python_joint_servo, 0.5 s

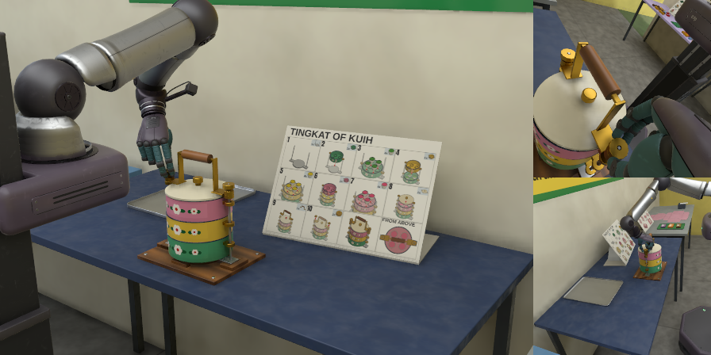R joints 3 73 58 80 123 -100 29, 469 154 209, 11 -14 -98, -78 -62 0, 21, tips 15 28 124, 24 64 125, 7 65 126, -10 40 63, -21 39 57. Torso joints 835. Base. Camera -583 -958 659, 75 58 -30, 61 -79 -1
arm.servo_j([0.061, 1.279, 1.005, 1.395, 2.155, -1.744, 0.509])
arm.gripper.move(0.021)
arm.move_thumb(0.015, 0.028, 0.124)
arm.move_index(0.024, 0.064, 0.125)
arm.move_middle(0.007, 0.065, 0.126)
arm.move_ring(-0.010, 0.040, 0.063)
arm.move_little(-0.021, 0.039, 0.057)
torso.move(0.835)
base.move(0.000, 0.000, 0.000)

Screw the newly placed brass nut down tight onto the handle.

arm.servo_j([0.314, 1.322, 1.045, 1.328, 2.582, -1.455, 1.296])
arm.gripper.move(0.006)
arm.move_thumb(0.017, 0.039, 0.121)
arm.move_index(0.023, 0.060, 0.124)
arm.move_middle(0.006, 0.059, 0.124)
arm.move_ring(-0.010, 0.040, 0.058)
arm.move_little(-0.021, 0.040, 0.053)
